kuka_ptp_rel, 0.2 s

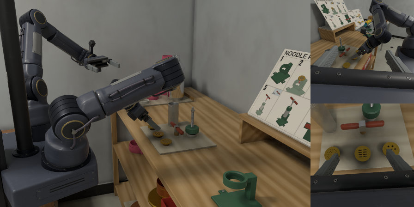R joints 12 64 56 119 63 -91 122, 481 -69 77, 65 -23 -72, -33 -94 0, 110. L joints 41 23 15 97 51 91 51, 428 216 285, 7 -99 -13, -100 -6 -5, 110. Torso joints 462. Base. Camera -262 -1044 546, 59 75 -30, 79 -61 0

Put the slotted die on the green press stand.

R: PTP_REL {A1 0.22, A2 1.14, A3 -1.49, A4 -0.79, A5 -1.65, A6 0.89, A7 0.14}
R: GRIP(70.0)
